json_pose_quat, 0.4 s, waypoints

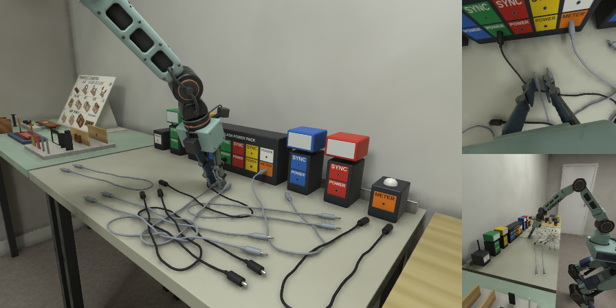R 651 -23 25, 42 8 -90, 19 -98 0, 22. Base. Camera 115 -565 312, 71 65 -27, 68 -74 2
{"arm": {"position": [0.651, -0.023, 0.025], "rotation": [0.022, -0.972, -0.093, -0.217], "gripper": 0.022}, "base": [0.000, 0.000, 0.000]}

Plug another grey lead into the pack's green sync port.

{"arm": {"rotation": [0.018, -0.972, -0.093, -0.216], "gripper": 0.000}}
